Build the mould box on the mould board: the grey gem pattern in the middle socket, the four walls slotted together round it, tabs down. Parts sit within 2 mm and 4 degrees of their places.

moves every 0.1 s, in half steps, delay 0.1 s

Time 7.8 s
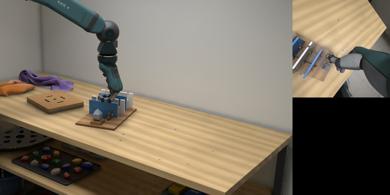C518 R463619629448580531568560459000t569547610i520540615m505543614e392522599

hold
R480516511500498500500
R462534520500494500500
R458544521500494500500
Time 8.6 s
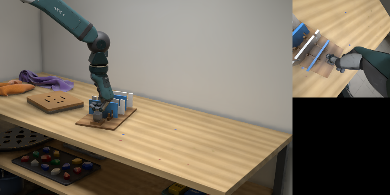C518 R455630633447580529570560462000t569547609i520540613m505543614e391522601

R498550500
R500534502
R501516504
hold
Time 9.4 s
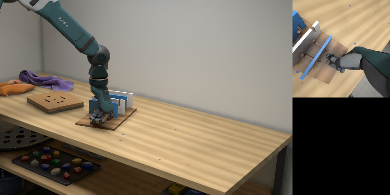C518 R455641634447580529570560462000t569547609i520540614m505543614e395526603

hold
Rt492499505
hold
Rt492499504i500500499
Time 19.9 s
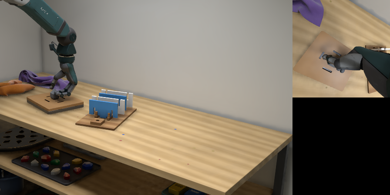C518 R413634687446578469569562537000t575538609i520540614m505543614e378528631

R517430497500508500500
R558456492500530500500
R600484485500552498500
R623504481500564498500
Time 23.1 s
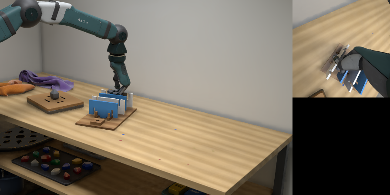C518 R467631682445580525572560466000t551561609i520543618m505541612e402548626

hold
hold
hold
Rt493499503
hold
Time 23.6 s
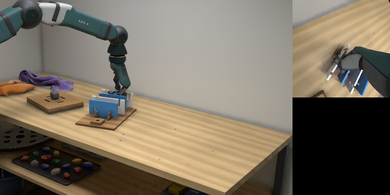C518 R467632682445580525572560466000t550561609i520543618m505541612e403549627

Rt493499503
Rt492500502
Rt492500502
Rt492499502
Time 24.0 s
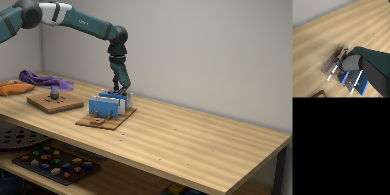C518 R467632682445580525572560466000t541560613i520543618m505541612e403549626

Rt492499503i501501500
R500500500t492498503i501502500
hold
Rt495499501i500501500
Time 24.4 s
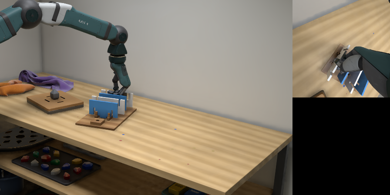C518 R467632682445580525572560466000t541559614i520544618m505541612e403549626

hold
hold
R500490500
R500478500
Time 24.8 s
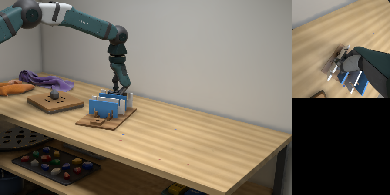C518 R467632682445580525572560466000t541559613i520544618m505541612e403549626

R502460500
R500444500
R498424500
R487414504500504500500
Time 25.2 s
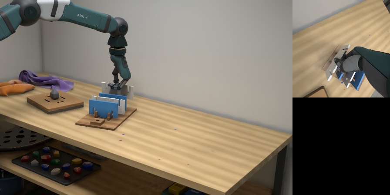C518 R467622682445580525572560466000t541559613i520545618m505541612e402547626

R451428514500516500500
R421454523500526500500
R436478517500520500500
R474494508
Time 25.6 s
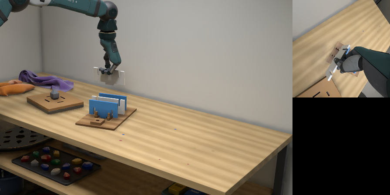C518 R456609686449580532568560458000t541559613i520545618m505541612e394536624

hold
hold
R446498517495516505500
R395498532493532507500
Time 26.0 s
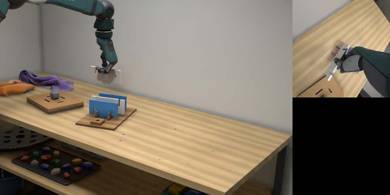C518 R455609686450580533566560456000t541559613i520545618m505541612e392533624

R367496542491538506500
R367498542489538506500
R373500539487534506500
R384504536487530504500
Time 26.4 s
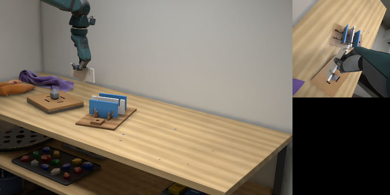C518 R428609695456580540549559436000t541559613i520545618m505541612e379525626

R405510530490524500500
R433516521492516501500
R466526510496508501500
R489530502
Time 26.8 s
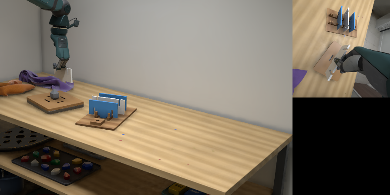C518 R410612701462583541538555425000t541559613i520545618m505541612e370522628

R500522500
R502510500
hold
R500502498
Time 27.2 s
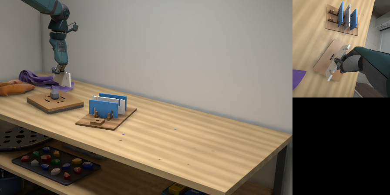C518 R410616701462583541537555425000t541559613i520545618m505541612e371523630

hold
hold
hold
R498516498502500498500
R499534496505502497500
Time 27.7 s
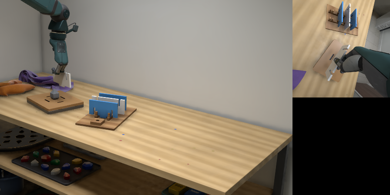C518 R410616701462583541537555425000t541559613i520545618m505541612e371523630

R498544498505502497500
R500542500
R500536500
R500530498
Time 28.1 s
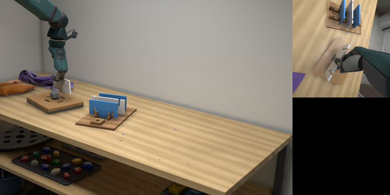C518 R410624700464582544538556426000t541559613i520545618m505541612e371524631

R502522500
R502516500
R502512500
hold
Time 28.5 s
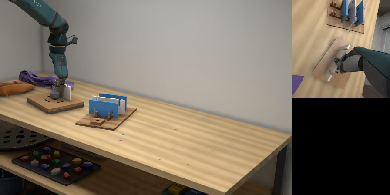C518 R410629700464582544538556426000t541559613i520545618m505541612e372526632

R498502500
hold
hold
hold
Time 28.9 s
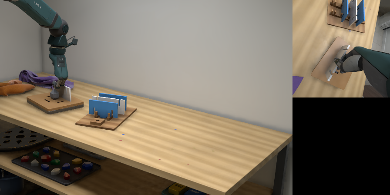C518 R410630700464582544538556426000t541559613i520545618m505541612e372526632

Rt505487505
hold
Rt505487505
Rt504489504
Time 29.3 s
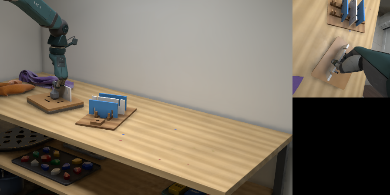C518 R410630700464582544538556426000t545549618i520545618m505541612e372526632

Rt501498501
Rt500503499
Rt500506498
Rt500504498
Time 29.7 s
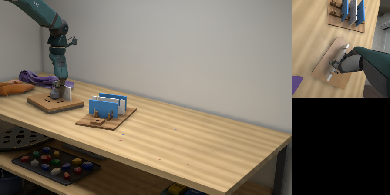C518 R410630700464582544538556426000t547546619i520545618m505541612e372526632

hold
hold
R498492498t506501498
R499482494500498500500
R517466483502492500500t506501498
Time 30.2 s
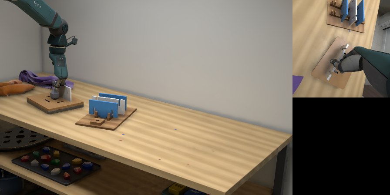C518 R410629700464582544538556426000t550549617i520545618m505541612e372526632

R540458467504486501500t505501498
R573472442506478501500t505500498
R597494424508472501500t504500498
R610506418508466499500
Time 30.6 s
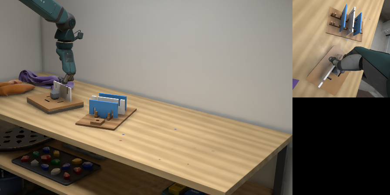C518 R420623691458581542546559433000t557550614i520545618m505541612e374523626

R610508418509466497500
R608508416509464497500
R606508415507464497500
R608508417505462495500
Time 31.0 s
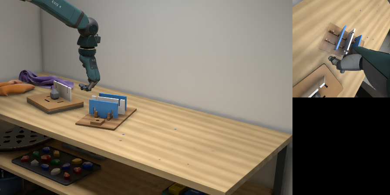C518 R443624673449579534562561451000t558550613i520545618m505541612e385525619

R601508424505464495500
R564504450503476496500
R524502482
hold
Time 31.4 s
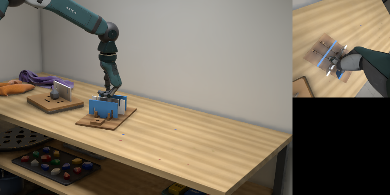C518 R460625660445579525572561466000t558550613i520545618m505541612e395530614

hold
hold
hold
Rt492512496i500498500
hold
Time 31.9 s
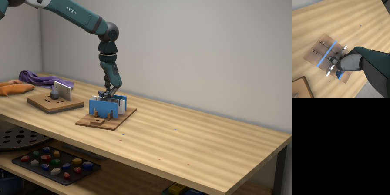C518 R460625660445580525572560466000t558550613i520545618m505541612e395530614

Rt494510496
hold
hold
hold
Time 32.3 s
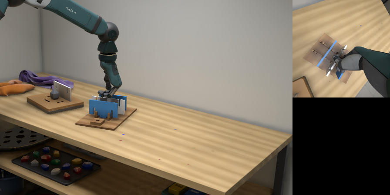C518 R460625660445580525572560466000t551562609i520543618m505541612e395530614

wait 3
R500510500t500499501
R500522500
R500528500
R500526500
R502518502
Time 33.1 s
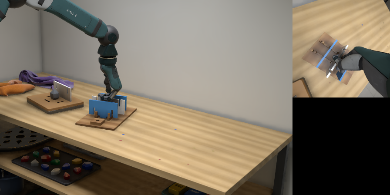C518 R460629660445580525572560466000t551561610i520543618m505541612e396531614

R501510504
hold
hold
R502500500
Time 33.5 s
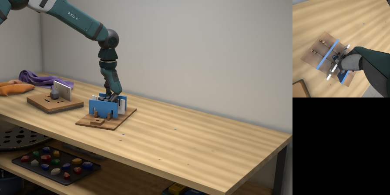C518 R460632661445580525572560466000t551561610i520543618m505541612e397533615

hold
R500500500
hold
Rt493500503
hold
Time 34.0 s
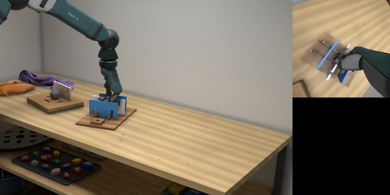C518 R460632661445580525572560466000t551561610i520543618m505541612e397533615

Rt492500502
Rt492499502
Rt492498502i500501500
Rt492497502i500502500
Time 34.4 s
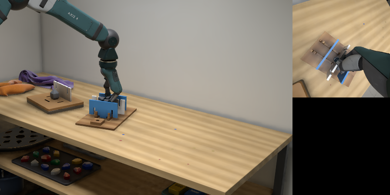C518 R460632661445580525572560466000t543560613i520543618m505541612e397533615

Rt492497502i500503500
Rt492497503
hold
hold
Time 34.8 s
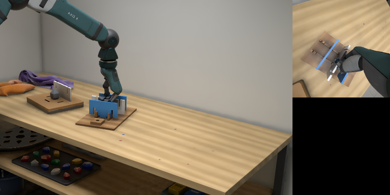C518 R460632661445580525572560466000t540559613i520543617m505541612e397533615

R500490500
R500478500
R500460500
R500444500
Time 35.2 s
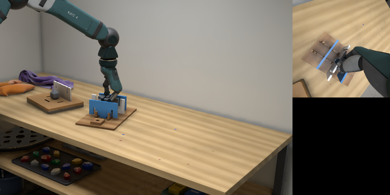C518 R460630661445580525572560466000t540560613i520543617m505541612e396532615

R498424502
R489412506500504500500
R454428520500514500500
R425456532500522500500
